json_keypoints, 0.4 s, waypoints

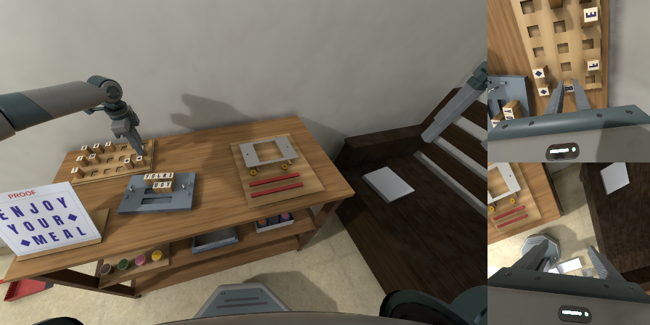R 388 -473 325, 0 0 -100, -30 -96 0, 102. L 692 384 44, 0 0 -100, 98 19 0, 23. Base. Camera 132 -6 584, 65 -4 -76, -6 -100 0
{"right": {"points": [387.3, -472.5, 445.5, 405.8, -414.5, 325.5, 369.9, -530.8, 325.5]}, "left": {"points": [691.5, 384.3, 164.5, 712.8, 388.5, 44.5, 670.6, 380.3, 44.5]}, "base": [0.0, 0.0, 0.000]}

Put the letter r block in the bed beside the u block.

{"right": {"points": [387.4, -472.5, 445.5, 405.9, -414.5, 325.5, 370.0, -530.7, 325.4]}, "left": {"points": [689.4, 383.3, 201.4, 705.5, 386.6, 81.4, 673.2, 380.3, 81.4]}}
